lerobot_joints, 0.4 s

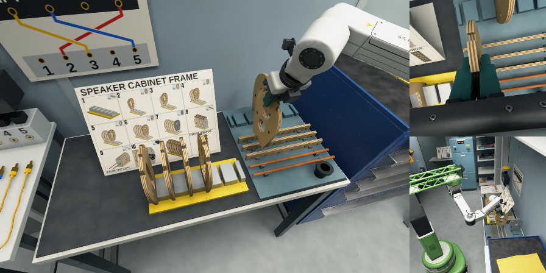R joints 101 76 -87 114 -118 80 42, 694 -318 240, 35 -20 -91, -51 -86 -1, 13. Torso joints 445. Base. Head -44 50. Camera 497 141 625, 46 -45 -77, -69 -72 0
{"j1.pos": 101.2, "j2.pos": 75.6, "j3.pos": -86.6, "j4.pos": 113.6, "j5.pos": -117.6, "j6.pos": 80.5, "j7.pos": 41.9, "grip.pos": 14, "t1.pos": 444.5, "forward.pos": 0.0, "left.pos": 0.0, "turn_left.pos": 0.0, "pan.pos": -44.0, "tilt.pos": 50.1}

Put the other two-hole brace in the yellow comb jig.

{"j1.pos": 94.8, "j2.pos": 73.6, "j3.pos": -87.9, "j4.pos": 126.2, "j5.pos": -122.4, "j6.pos": 88.8, "j7.pos": 58.7, "grip.pos": 0, "t1.pos": 445.0, "forward.pos": 0.0, "left.pos": 0.0, "turn_left.pos": 0.0, "pan.pos": -44.0, "tilt.pos": 50.1}
